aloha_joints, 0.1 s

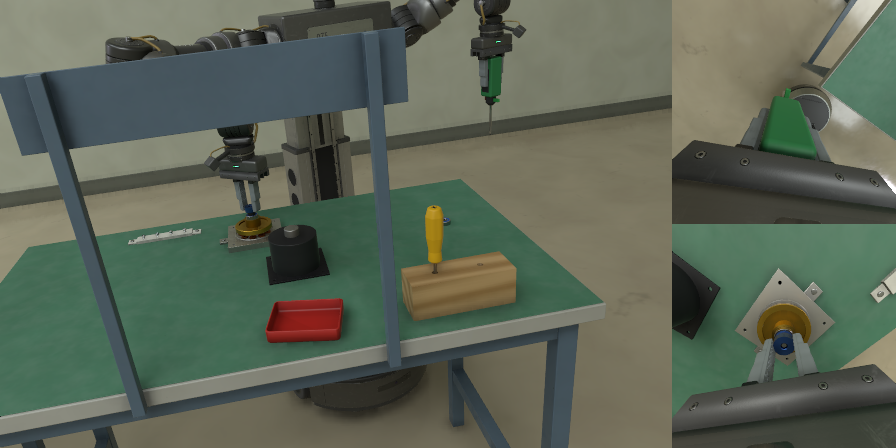R joints 111 69 -124 128 -74 -3 23, 370 -433 86, 0 0 -100, -84 -54 0, 26. L joints 135 48 -121 133 -73 24 -9, 396 316 254, 0 0 -100, 0 -100 0, 42. Torso joints 763. Base. Camera 1594 -835 575, -81 42 -41, 49 86 -10
[2.364, 0.835, -2.117, 2.324, -1.274, 0.423, -0.161, 0.38, 1.930, 1.206, -2.164, 2.226, -1.291, -0.055, 0.402, 0.24, 0.763, 0.000, 0.000, 0.000]

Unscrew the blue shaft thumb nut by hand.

[2.367, 0.836, -2.116, 2.326, -1.275, 0.425, -0.161, 0.27, 1.952, 1.201, -2.192, 2.234, -1.279, -0.054, -0.062, 0.15, 0.763, 0.000, 0.000, 0.000]
